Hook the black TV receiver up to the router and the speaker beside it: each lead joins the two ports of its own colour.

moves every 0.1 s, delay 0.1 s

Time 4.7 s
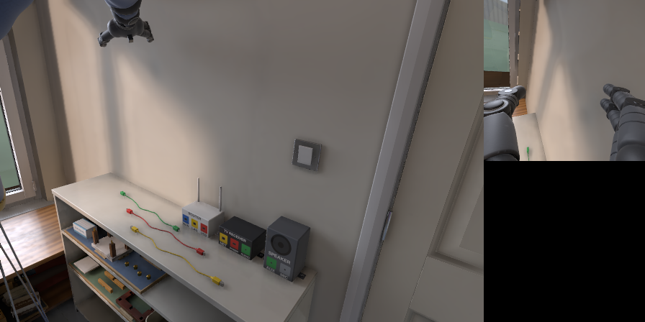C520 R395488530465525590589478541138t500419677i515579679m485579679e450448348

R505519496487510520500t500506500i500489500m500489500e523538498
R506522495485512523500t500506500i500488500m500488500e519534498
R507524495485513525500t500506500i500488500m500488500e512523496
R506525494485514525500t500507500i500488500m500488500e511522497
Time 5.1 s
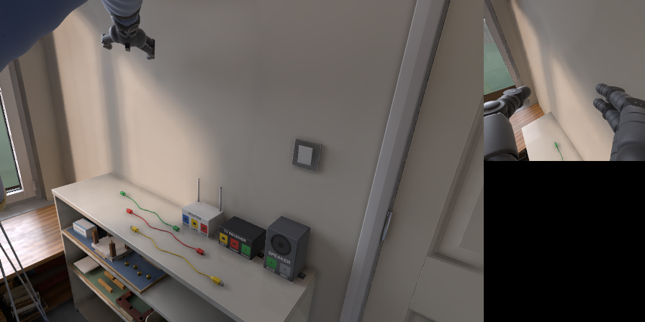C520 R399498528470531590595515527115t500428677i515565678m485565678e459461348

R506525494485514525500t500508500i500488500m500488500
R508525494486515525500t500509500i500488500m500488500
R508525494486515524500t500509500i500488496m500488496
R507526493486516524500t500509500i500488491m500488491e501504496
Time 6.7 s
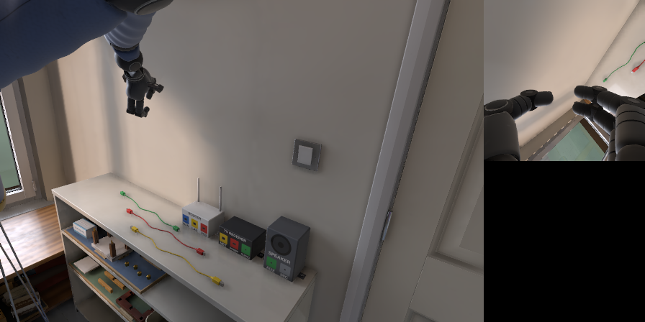C520 R415546516491562578468572438031t500470660i515524659m485524659e466472351

R506527491490523520500t500503499i500502501m500502501
R506526491491523520500e501502506
R507526491492524520500e502504504
R507526491492525519500e508515506
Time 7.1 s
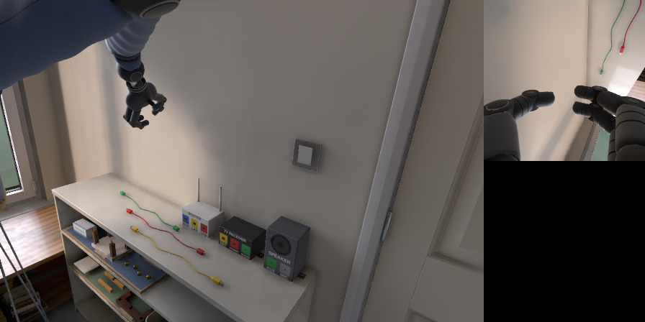C520 R418558512495570572429548449030t500473659i515525660m485525660e467473354

R507527491492525518500e509518508
R508527491492525518500e506511508
R508526491492526518500e503504508
R506526491493527517500e503503509
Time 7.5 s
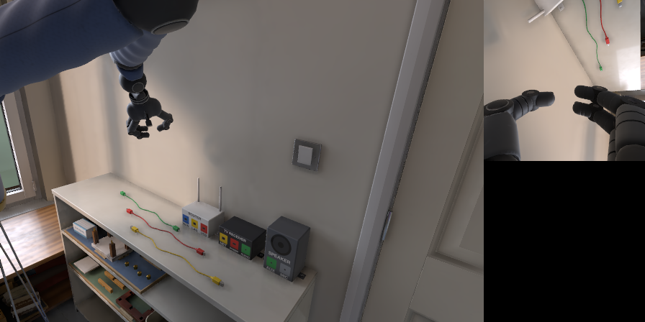C520 R423572507501577564403516481030t500473659i515525660m485525660e470477359

R506527490493527516500e504505509
R507526490494527516500
R508527490494528516500e508518508
R507527490494529515500e509520510
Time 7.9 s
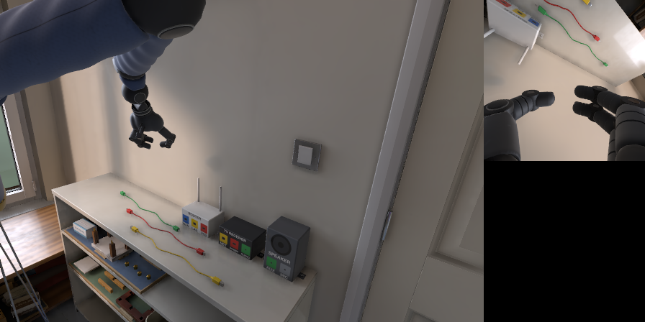C520 R426582503504582557402494516030t500473659i515525660m485525660e471478363

R507527490494529514500e506512512
R507526490495529513500e503506513
R507526489495529512500e504507511
R507526489496530512500e504508510
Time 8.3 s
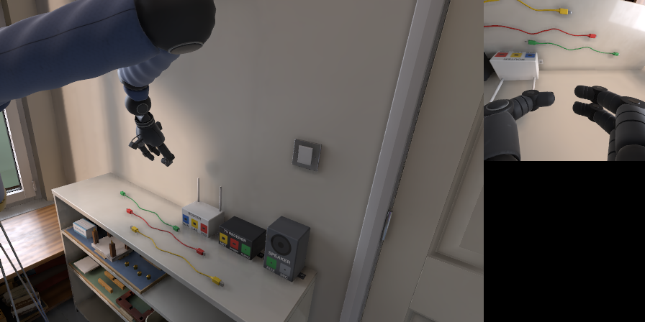C520 R430595498509588548421477557030t500473659i515525660m485525660e474483369

R507527489496530511500e504507513
R507527489496530510500e504507514
R507527489497531510500e503508514
R507527489497531509500e504510513
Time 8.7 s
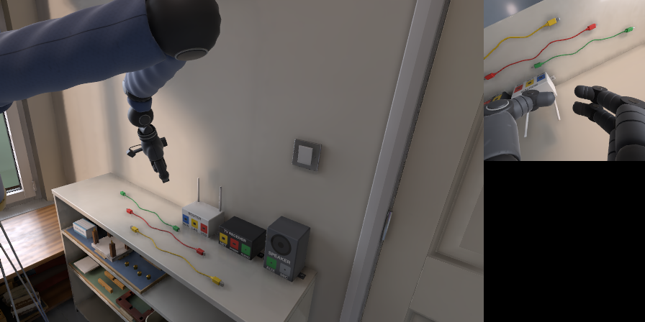C520 R434607493513592538458470586030t500473659i515525660m485525660e476485376

R507527489497531508500e504510515
R507527488498532507500e504510515
R507526489498532506500e504511516
R507526489498531506500e504514514
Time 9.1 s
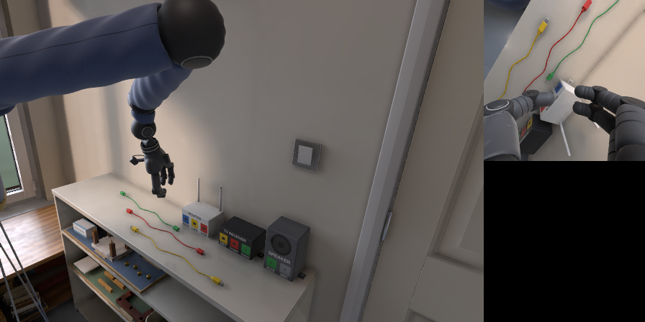C520 R437620488517594529506470595030t500473659i515525660m485525660e477489383

R506523490499527504500e507525505
R504519491500523503500e508536499
R503514493500518502500e507535496
R502510495500512501500e504521497
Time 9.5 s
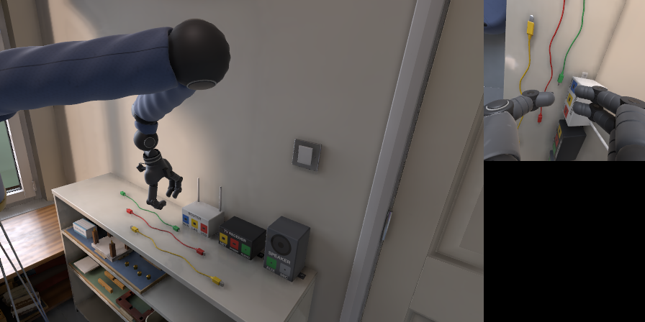C520 R440630483519596521543473586030t500473659i515525660m485525660e480498387

R500504498500506500500e502510498
hold
hold
hold
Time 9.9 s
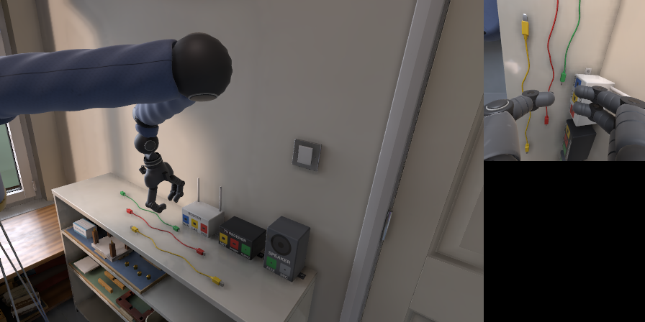C520 R441632482521596519550473582030t500473659i515525660m485525660e481504388

hold
hold
R498498500
R497497500
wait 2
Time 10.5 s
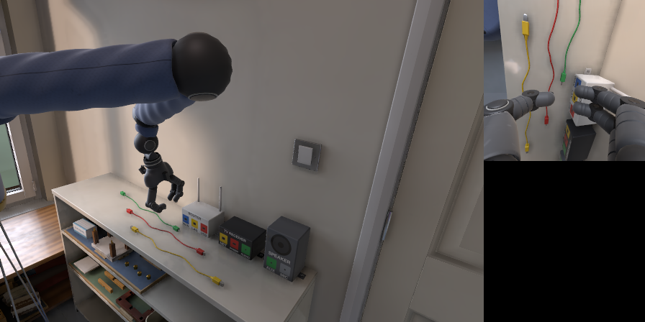C520 R441632482521596519550473582030t500473659i515525660m485525660e481503388

hold
R497501497499496500500
R495505495499491501500
R493509493498485501500
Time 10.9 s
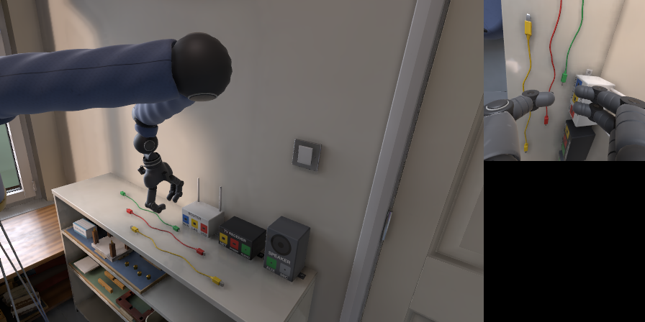C520 R440632482520596519546474585030t500473659i515525660m485525660e481504387

R492513493498480501500
R494518496497476502500e501515483
R498521501497474502500e501514487
R501524507497473501500e502515494
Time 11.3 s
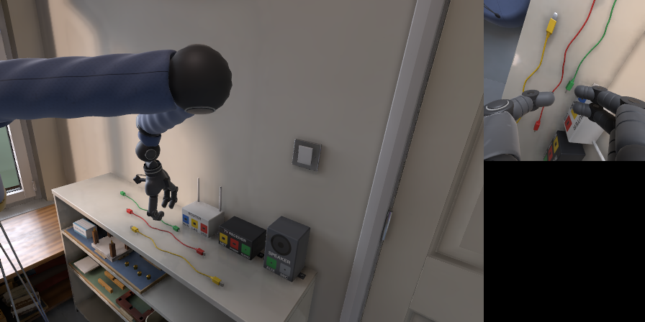C520 R438639480511597520519478596030t500473659i515525660m485525660e481509381

R505525512497473501500e502516502
R508525516497476501500e501513512
R509523518497479501500
R507517515498484500500
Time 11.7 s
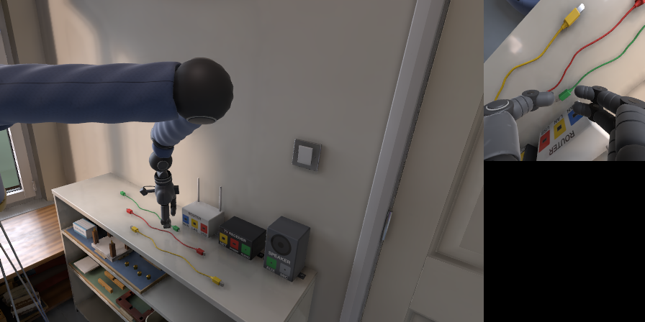C520 R440651485503598517482483597030t500473659i515525660m485525660e482514385

R505511510500490500500
R502504504500495500500
hold
hold
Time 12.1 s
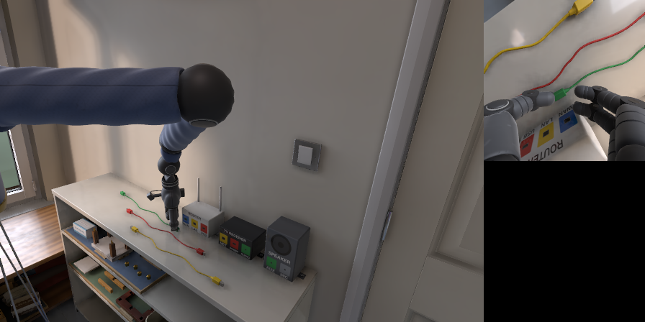C520 R443655489500599516469485594030t500473659i515525660m485525660e483517389

hold
R499506501
R499513501
R499515502501501499500
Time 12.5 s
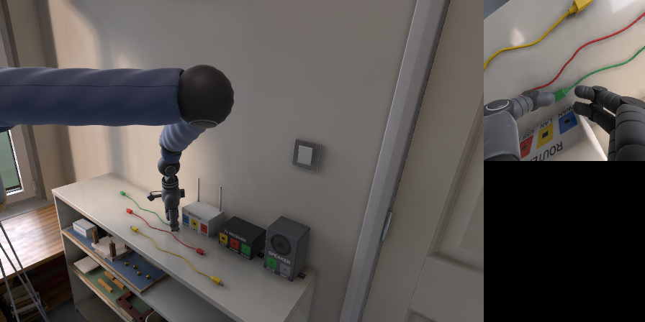C520 R443657489500599516469485594030t500473659i515525660m485525660e483517390

R499513504e500508506
R500507509
R499501514
R499498515
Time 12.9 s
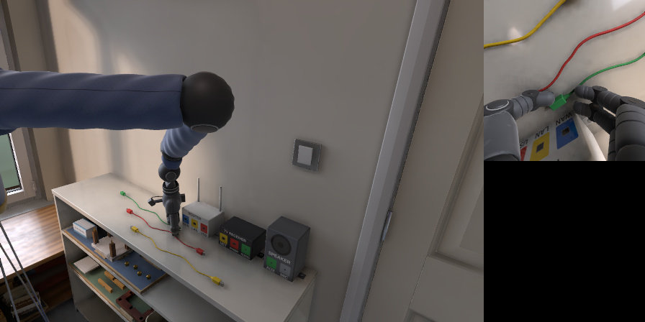C520 R443662492501599517470484594030t500473659i515525660m485525660e483520393

R498497513
R498489508
R498483502498502500500
R497484498494509499500
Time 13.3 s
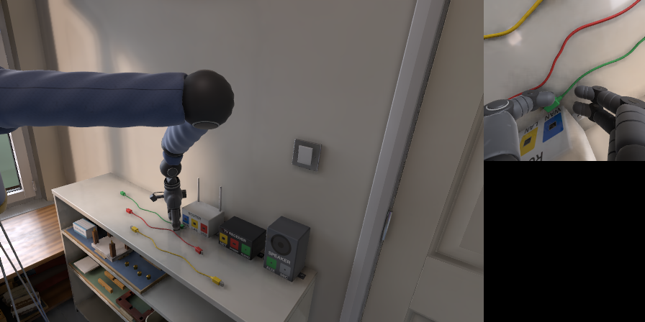C520 R443660496501599516471484594030t500473659i515525660m485525660e482520398

R495490499490515498500e496489534
R494495500487517498500e494491544
R495497500487516499500e493494541
R495498499490512500500
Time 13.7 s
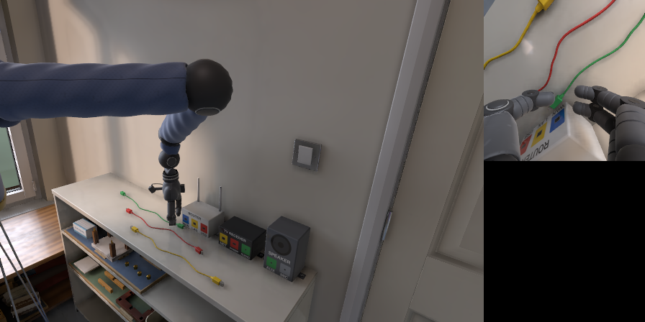C520 R442656495504600501491499600030t500473659i515525660m485525660e481515410

R497497499494508500500
R498497498497504500500
hold
hold
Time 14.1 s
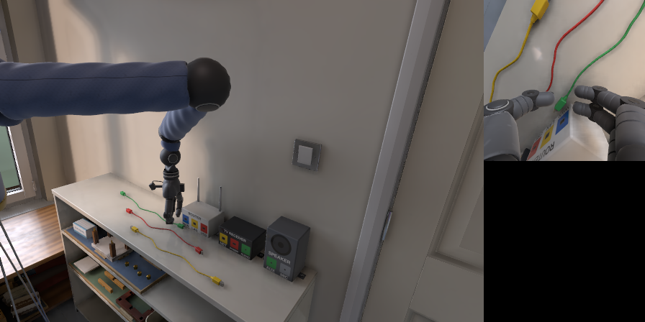C520 R441656495503600493501507600030t500473659i515525660m485525660e480514417

R498499501
hold
hold
R499501500499504501500
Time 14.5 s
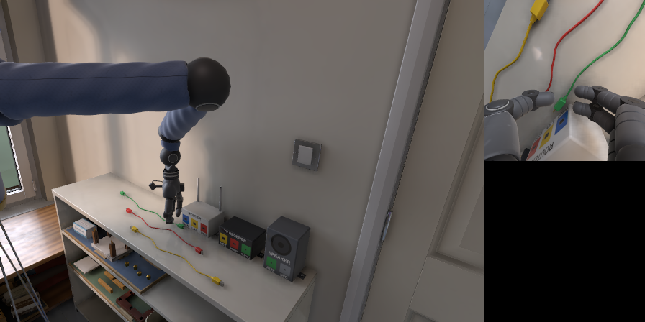C520 R441656495503600493501507600030t500473659i515525660m485525660e480514418

R498502500497509501500
R497503500496512502500
R497504501497513503500
R498507500497511503500
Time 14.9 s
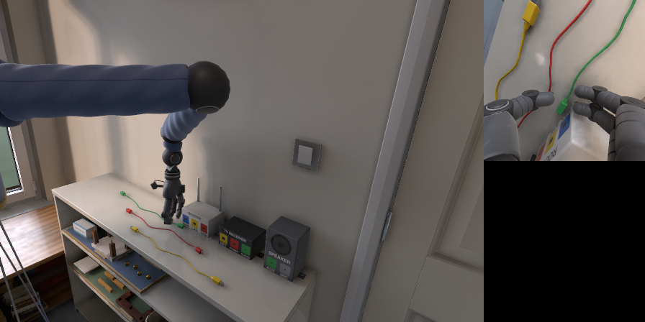C520 R440657495499599489514511598030t500473659i515525660m485525660e479516420

R498509499498508502500
R498510500499505501500e499509504
R498509499e499507503
R494505495e500506499
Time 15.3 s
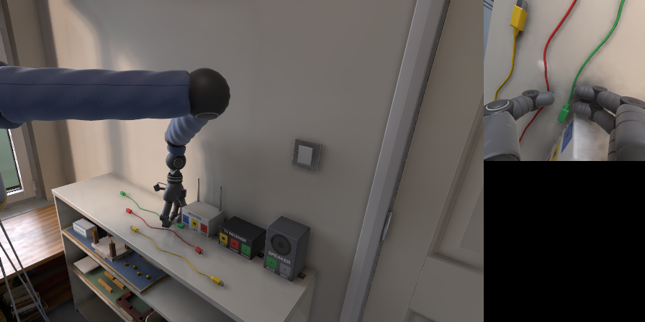C520 R440662495495599487524514596030t500473659i515525660m485525660e479519421

R490501490e501503495
R488500487
R488500487
R487499487
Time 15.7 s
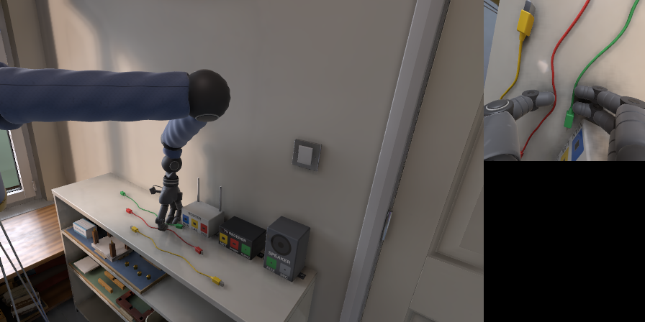C520 R436663491495599487524514596029t500473659i515525660m485525660e480520419

R488499489
R493495494
R499489500500499500500m500501501
R505485503501494499500
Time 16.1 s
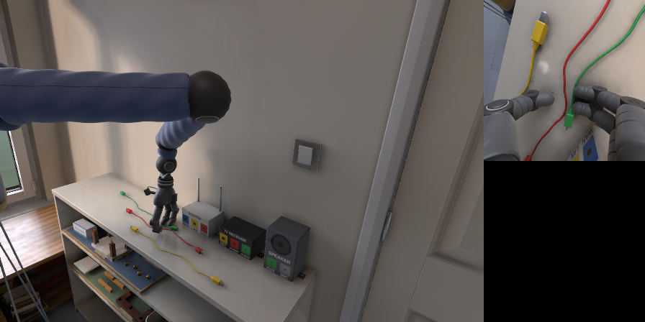C520 R433662487495599487524513596030t500473659i515525660m485525660e480521417

R509484504502488498500e499485499
R511487505503483497500
R512492505503481497500m500500499
R510496504503484498500
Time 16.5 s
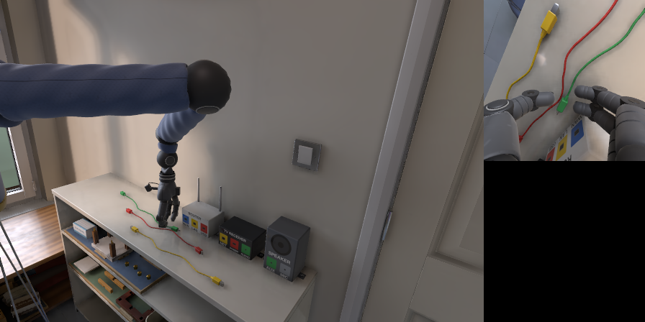C520 R437656489500600490505510599030t500473659i515525660m485526661e480515416

R507497503502489498500
hold
hold
R499499500500500500500
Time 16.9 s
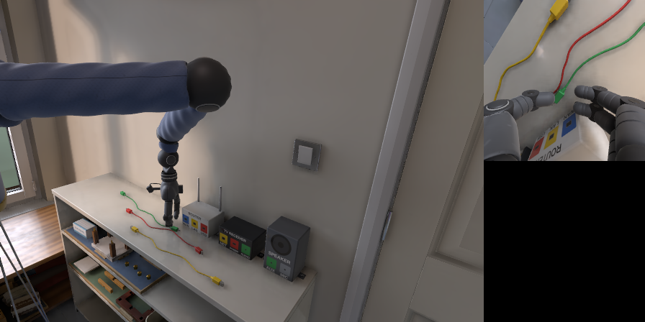C520 R440656490504600493492507599030t500473659i515525660m485526660e480514415

hold
hold
R500505496501502501500t500503500i500497500m500496500
R501511492502505503500t500505498i500496499m500497499
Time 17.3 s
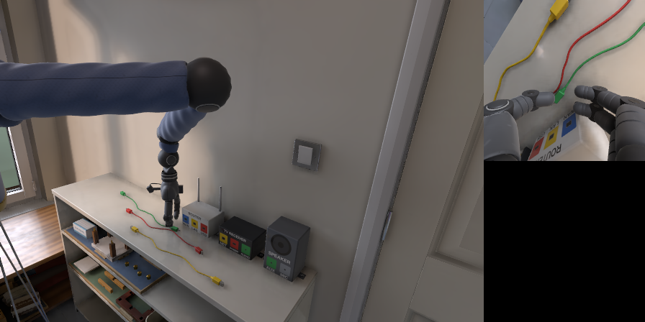C520 R441656490503600493492507599030t500473659i515525660m485526660e480514415

R501514493t500503500i500497500m500498500
R500511497t500504498i500496498m500496499
R498506500t500509496i500492497m500491497
Rt500501500i500498500m500499500
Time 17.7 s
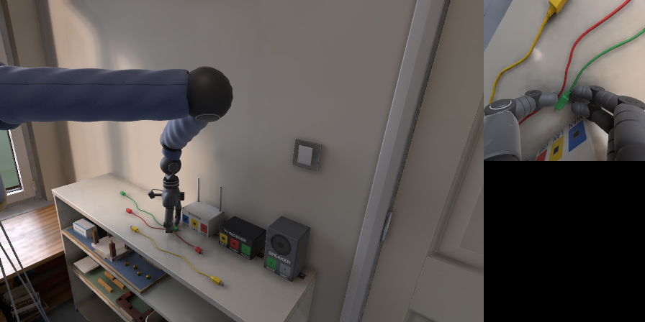C520 R441662488500600494496506600020t500479657i515520659m485521659e481518410

Rt500496503i500503502m500503502
Rt500495503i500503502m500502502
Rt500499501m500500501
Rt500505500i500496500m500496500
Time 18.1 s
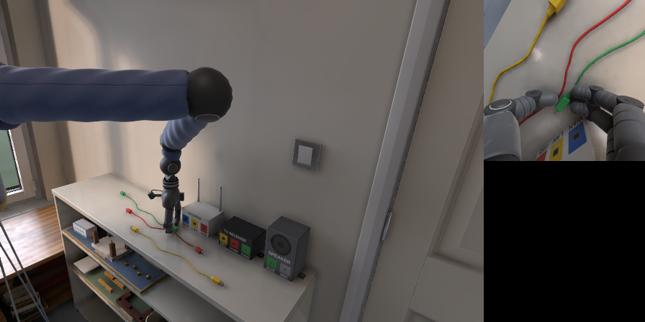C520 R441662488500600495496505600020t500477658i515520660m485521660e481519410

Rt500506500m500495500
Rt500505500i500495500m500495500
Rt500503500i500496500m500495500
Rt500503500i500495500m500495500
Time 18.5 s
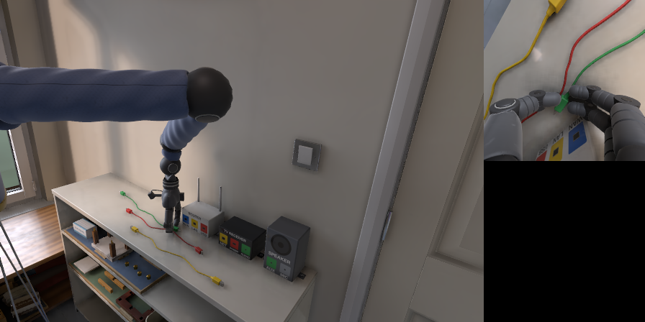C520 R441662488500600495496505600010t500483658i515516660m485515660e481519410

Rt500499500i500495500m500495500
Rt500498500i500495500m500501500
Ri500495500m500501499
Ri500495500
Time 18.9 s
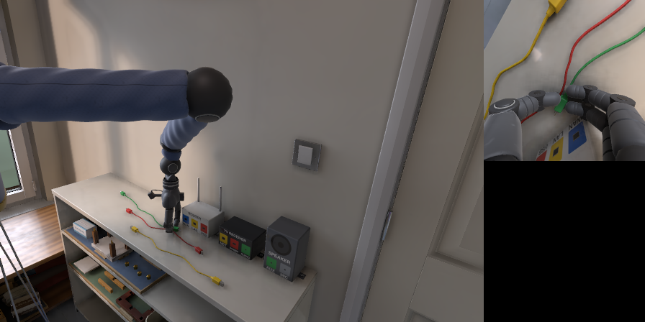C520 R441662488500600495496505600007t500482659i515511660m485513660e481519410

Ri500495500
Ri500495500
Rt500502499i500499499
Rt500505498i500498498m500497499
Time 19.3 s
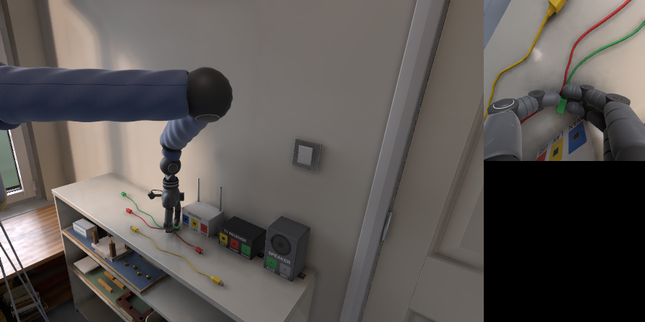C520 R441662488500600495496505600006t500482659i515506661m485514660e481519410

Rt500505498i500498498
Rt500504498m500497499
Rt500504498i500498499m500496499
Rt500505498i500498499m500495498
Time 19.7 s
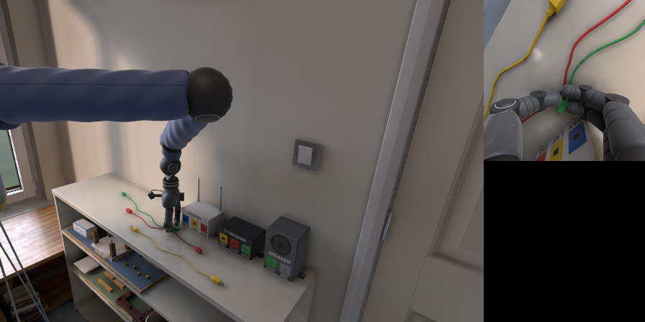C520 R441662488500600495496505600002t500484658i515504659m485514660e481519410

Ri500498499
Rt500506497i500498499m500494497
Ri500498499m500493497
Rt500507496i500498499
Rt500508496i500498499m500492497
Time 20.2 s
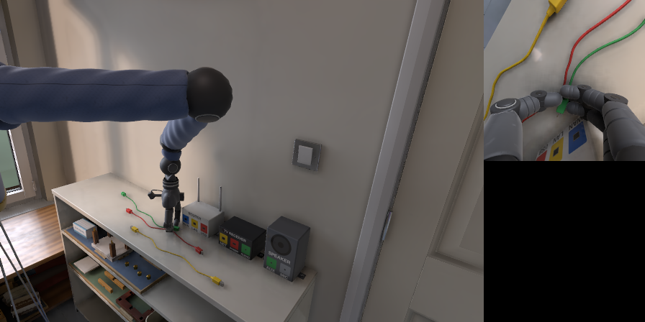C520 R441662488500600495496505600001t500485658i515502658m485514660e481519410

hold
Rt500509495i500498499m500491496
hold
R498498501t500509495i500497499m500489495
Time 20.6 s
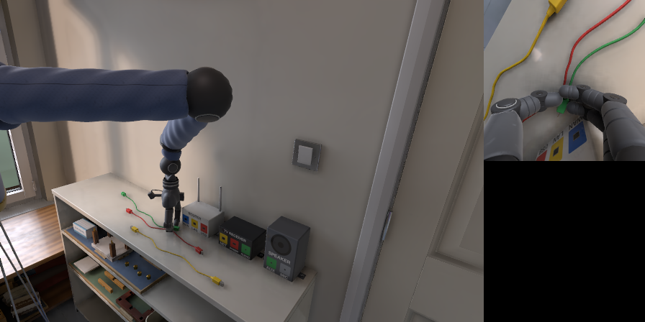C520 R441662488500600495496505600000t500486658i515501657m485515661e481519410

R495493504500501500500e498497506
R491489509500502500500t500510494i500497499m500488494e497494511
R487490517499504499500
R485494524499507498500t500511493i500496498m500486493
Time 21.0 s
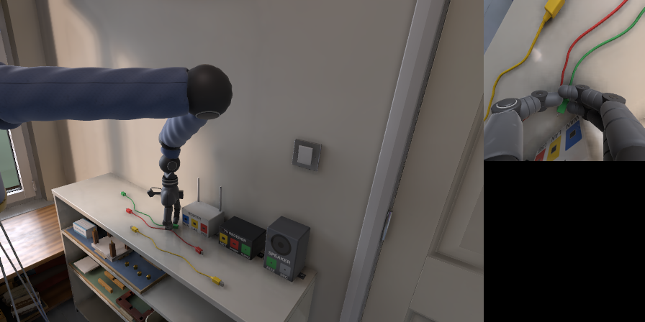C520 R439660490500600495497505600000t500486659i515499657m485515661e481517413

R484499527499508498500
R486501524499507498500t500512493
R491506515499505498500
R495508507t500513492i500496497m500485492e498506510
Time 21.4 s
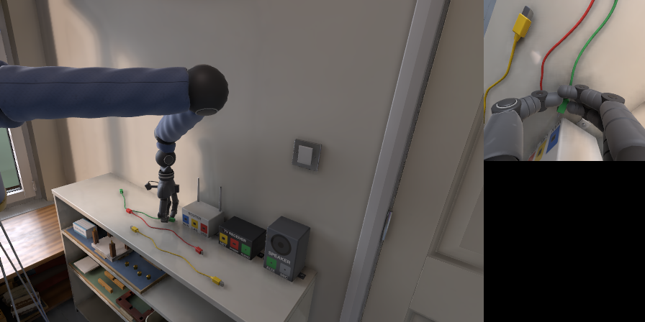C520 R434659500502600492508507599000t500486659i515498657m485515661e478518426

R498505502e499503504
R499501500501500500500t500514491i500495496m500483491
hold
hold
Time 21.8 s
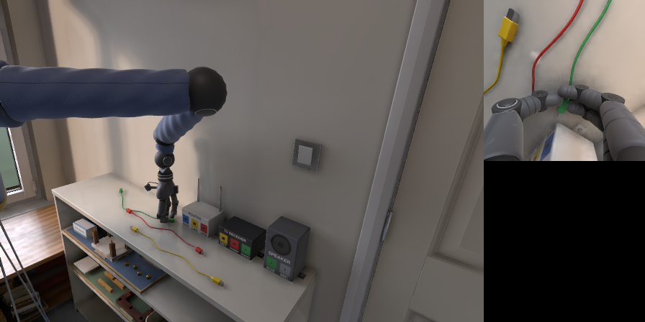C520 R433662502503600492510507599000t500486659i515498657m485515661e477519429

Rt500512493i500495497m500486493
Rt500504498i500498499m500495498
Rt500499500i500501500m500501500
Rt500498500i500502500m500502500
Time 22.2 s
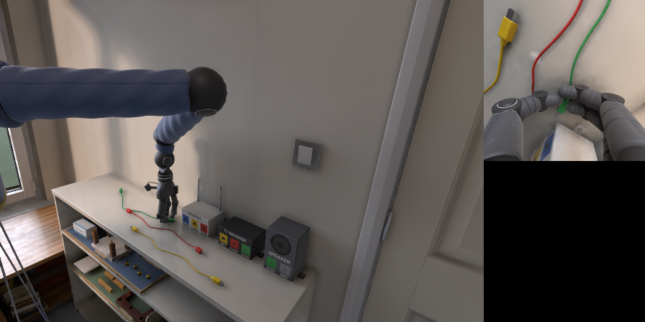C520 R433662502503600493510507599000t500486659i515498657m485515661e477519429

Rt500497500i500504500m500504501
Rt500496500i500505500m500505500
Rt500489500i500520502m500511500
Rt500490500i500522502m500510499
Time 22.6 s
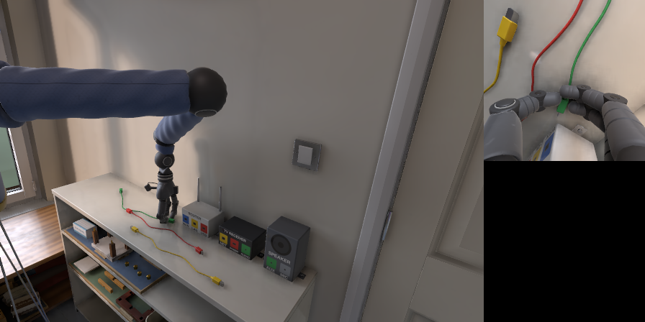C520 R433662502503600493510507599005t500483659i515502657m485518661e477519429

Ri500518502m500505499
R499498500
Ri500504501m500499500
Rm500499500
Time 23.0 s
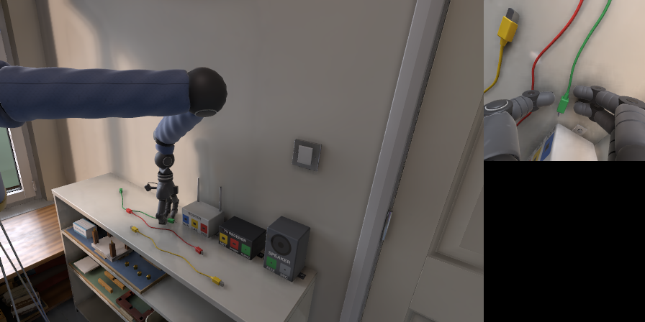C520 R433662502503600493510507599029t500473659i515524659m485527660e477519429

hold
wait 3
R499497500
R498495500
R498493500500501500500
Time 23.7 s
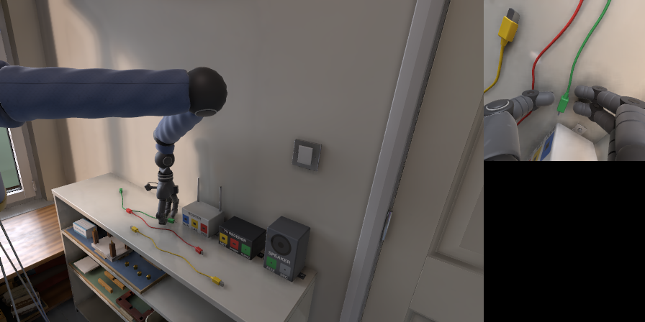C520 R433661502503600493510507599030t500473659i515525660m485526660e477519429

R499491500500506500500
R499490500500512500500
R499491500500515500500
R499493500500515500500
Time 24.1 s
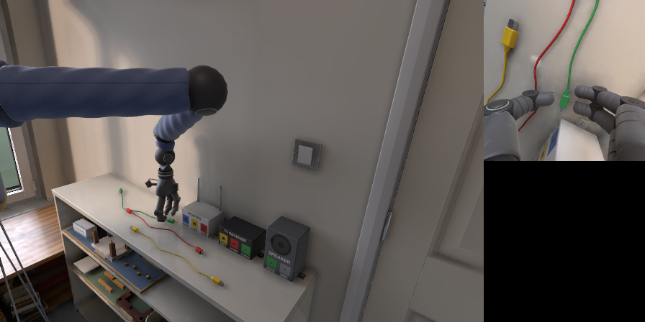C520 R433658502502600493522507597030t500473659i515525660m485526660e478518427

R499496500500512500500e501501497
R499498500500509500500
hold
R498499500
